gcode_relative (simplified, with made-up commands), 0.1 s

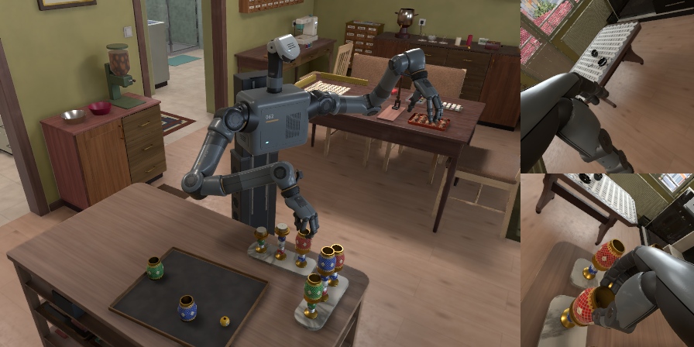R 540 -159 169, 1 0 -100, 97 23 1, 32, tips 17 22 124, 26 70 124, 6 70 124, -13 42 56. L 423 462 449, 0 0 -100, -100 0 0, 96, tips 17 13 122, 29 -106 123, 6 -107 125, -18 -107 121. Camera 1442 -857 1020, -76 43 -49, 49 87 2

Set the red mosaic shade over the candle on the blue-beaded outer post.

T1 G91 G1 X-0.2 Y0.1 Z1.2 A0.0 B0.0 C0.0 S16.9
T1 M100 (index) 1.0 1.4 0.7
T1 M100 (ring) -0.1 1.0 0.1
